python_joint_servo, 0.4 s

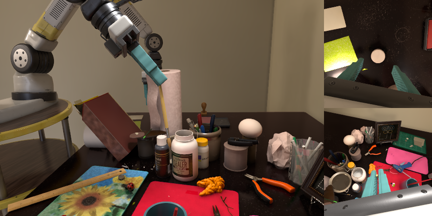R joints -13 27 -6 100 -9 16 -23, 754 -75 296, 62 12 -78, 50 -83 26, 6. L joints 4 35 -25 106 9 38 54, 546 361 116, 0 0 -100, 100 -8 0, 76. Camera 963 -561 376, -38 89 -27, 92 38 -5
right.servo_j([-0.219, 0.471, -0.103, 1.738, -0.157, 0.277, -0.404])
right.gripper.move(0.006)
left.servo_j([0.071, 0.606, -0.439, 1.849, 0.163, 0.668, 0.940])
left.gripper.move(0.076)

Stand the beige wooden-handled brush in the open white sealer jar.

right.servo_j([-0.212, 0.499, 0.002, 1.649, -0.003, 0.374, -0.295])
right.gripper.move(0.000)
left.servo_j([0.071, 0.605, -0.439, 1.850, 0.163, 0.668, 0.939])
